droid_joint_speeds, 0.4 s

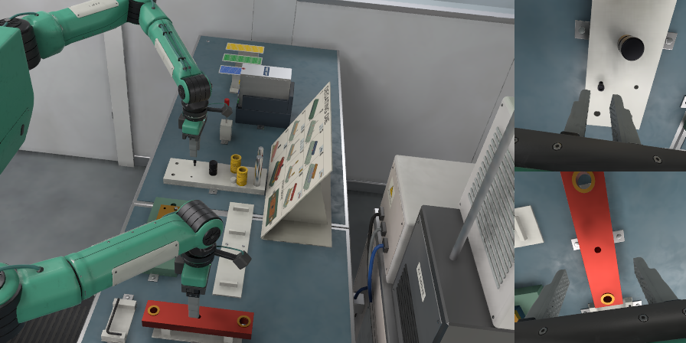R joints 90 45 -95 91 -91 85 -134, 643 -269 135, 0 -1 -100, 0 -100 1, 78. L joints 94 56 -109 111 86 -74 51, 534 297 80, 0 0 -100, -6 -100 0, 25. Torso joints 646. Base. Camera 766 -979 1070, -2 77 -63, 99 9 7

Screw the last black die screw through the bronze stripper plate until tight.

[0.00, 0.00, 0.00, 0.00, 0.00, 0.00, 0.00, 0.29, -0.01, 0.00, 0.01, -0.01, 0.01, 0.00, 0.10, 0.78, 0.000, 0.000, 0.000, 0.000]
